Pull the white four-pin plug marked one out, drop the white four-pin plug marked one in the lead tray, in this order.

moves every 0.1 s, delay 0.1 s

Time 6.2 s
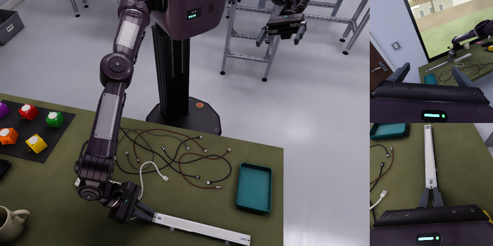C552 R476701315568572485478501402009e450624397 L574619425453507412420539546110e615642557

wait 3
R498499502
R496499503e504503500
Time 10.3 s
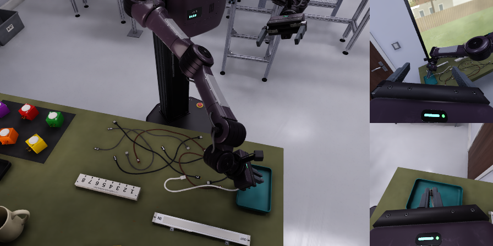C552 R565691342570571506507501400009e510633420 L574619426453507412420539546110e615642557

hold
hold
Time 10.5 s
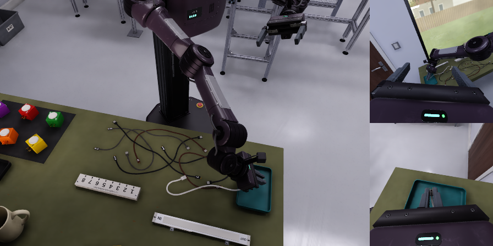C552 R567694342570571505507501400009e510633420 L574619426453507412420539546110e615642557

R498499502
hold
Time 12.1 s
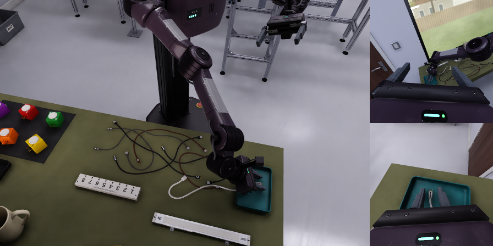C552 R567699343571570505507500400032e509634420 L574619426453507412420539546110e615642557

R497486501
R493476501
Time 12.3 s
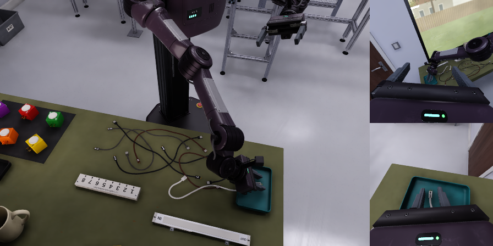C552 R567698342571571505507500400032e509634420 L574619426453507412420539546110e615642557

R489468501
R485461501
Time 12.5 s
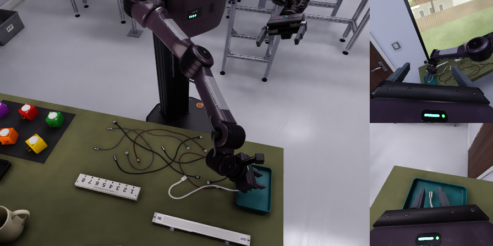C552 R566694342571570505507500400032e510634421 L574619426453507412420539546110e615642557

R481458500
R480462499
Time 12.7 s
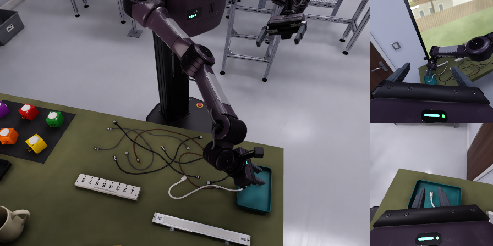C552 R563685342571570505507500400032e511633421 L574619426453507412420539546110e615642557

R481468500
R484477500
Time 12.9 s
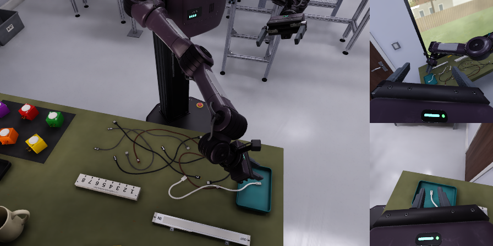C552 R559676342571570505507500400032e509634420 L574619426453507412420539546110e615642557

R489485501e492506496
R493492501e496505499
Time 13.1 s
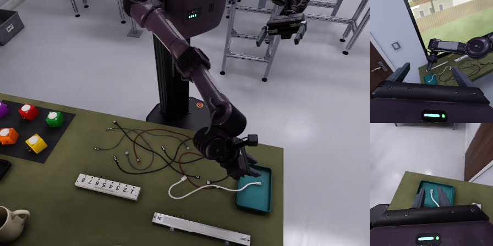C552 R556672342571571505507500400032e507634418 L574619426453507412420539546110e615642557

hold
hold
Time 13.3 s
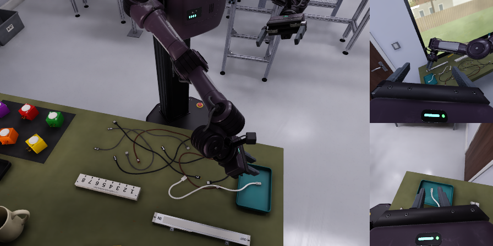C552 R554670342571571505507500400032e506636418 L574619426453507412420539546110e615642557

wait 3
R497499501
R496499500
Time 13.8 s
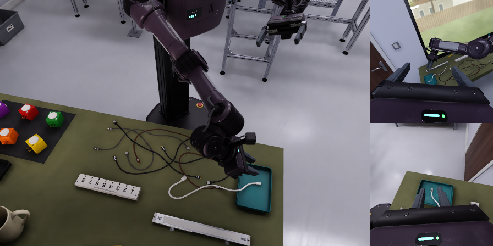C552 R554669342571571505507500400032e506636418 L574619426453507412420539546110e615642557

hold
hold
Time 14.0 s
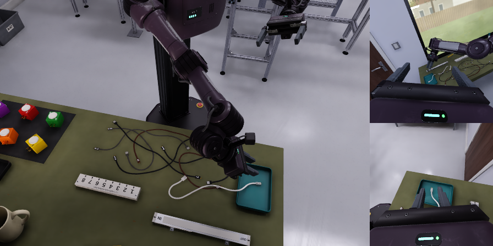C552 R554669342571571505507500400032e506636418 L574619426453507412420539546110e615642557

hold
hold
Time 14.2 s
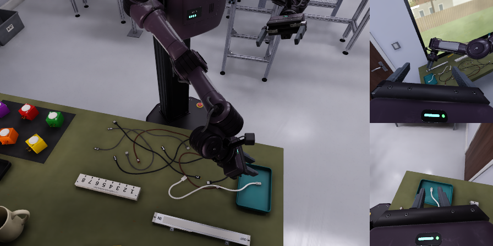C552 R554670341571570505507500400032e506636418 L574619426453507412420539546110e615642557

hold
hold
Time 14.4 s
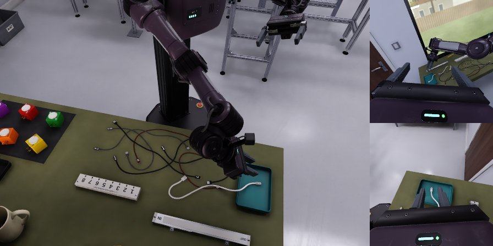C552 R554669341571571505507500400032e506636418 L574619426453507412420539546110e615642557

hold
hold
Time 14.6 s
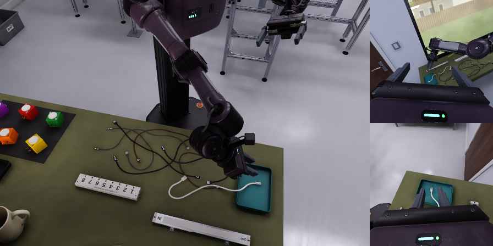C552 R554669341571570505507500400032e506636418 L574619426453507412420539546110e615642557

hold
hold
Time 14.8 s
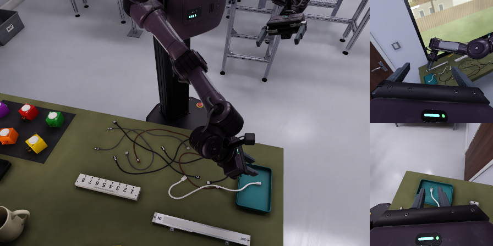C552 R554669341571570505507500400032e506636418 L574619426453507412420539546110e615642557

done
